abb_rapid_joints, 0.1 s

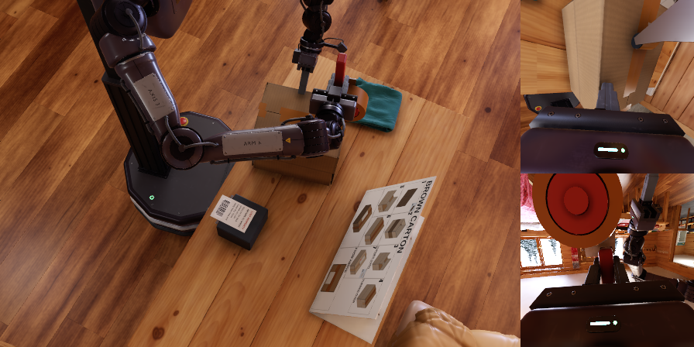R joints 55 41 -58 75 -56 42 27, 556 -53 405, -2 97 -25, -100 -4 -6, 22. L joints 83 35 -122 96 -23 9 -29, 452 16 213, 1 -60 -80, 3 -80 60, 0. Torso joints 933. Base. Camera 593 -910 1624, -12 40 -91, 96 28 0
T_ROB_R: MoveAbsJ [54.5,41.2,-57.8,75.2,-55.9,41.9,26.9], vmax, fine, tool0;
T_ROB_R: g_MoveTo 21.9;
T_ROB_L: MoveAbsJ [82.7,34.9,-121.8,95.6,-22.8,8.9,-28.9], vmax, fine, tool0;
T_ROB_L: g_MoveTo 0.0;
Set_torso [933.4];
Set_base [0.0,0.0,0.0];

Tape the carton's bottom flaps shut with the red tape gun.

T_ROB_R: MoveAbsJ [52.0,43.1,-56.6,78.8,-54.5,40.7,26.5], vmax, fine, tool0;
T_ROB_R: g_MoveTo 11.9;
T_ROB_L: MoveAbsJ [82.4,34.4,-121.9,94.9,-23.0,8.6,-28.8], vmax, fine, tool0;
T_ROB_L: g_MoveTo 3.7;
Set_base [0.1,0.0,0.0];
